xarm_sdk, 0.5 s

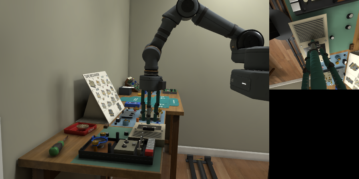R 472 -141 84, 1 0 -100, 87 49 1, 45. Base. Camera 399 845 350, 14 -98 -13, -99 -15 3
arm.set_servo_cartesian([471.8, -140.6, 84.2, 179.7, 0.2, 119.6])
arm.set_gripper_position(300)
base.move(0.0, 0.0, 0.0)

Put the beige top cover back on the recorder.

arm.set_servo_cartesian([470.5, -140.3, 53.8, 179.7, 0.2, 119.6])
base.move(0.0, 0.1, 0.0)
